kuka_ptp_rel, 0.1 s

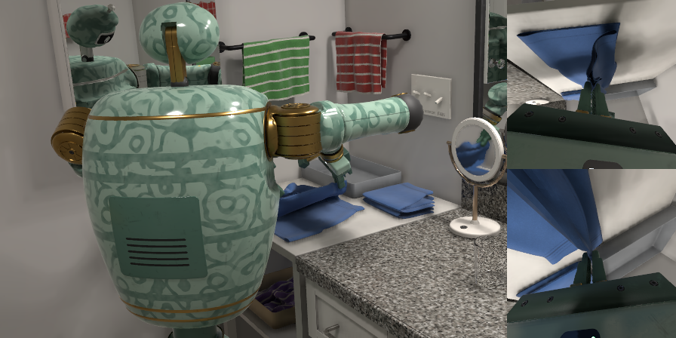R joints 95 48 -106 100 -147 72 -78, 591 -278 931, 52 -10 -85, 73 57 38, 5. L joints 35 -7 -56 113 45 -116 36, 408 -129 968, 50 -44 -75, 84 46 29, 4. Torso joints 334. Base. Camera -1190 -440 1508, 93 22 -28, 21 -98 -7

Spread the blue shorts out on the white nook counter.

R: PTP_REL {A1 -0.66, A2 0.99, A3 0.18, A4 0.90, A5 -0.84, A6 -0.76, A7 1.29}
R: GRIP(4.6)
L: PTP_REL {A1 -0.40, A2 0.20, A3 -1.80, A4 -0.23, A5 -1.72, A6 1.35, A7 -0.12}
L: GRIP(0.9)
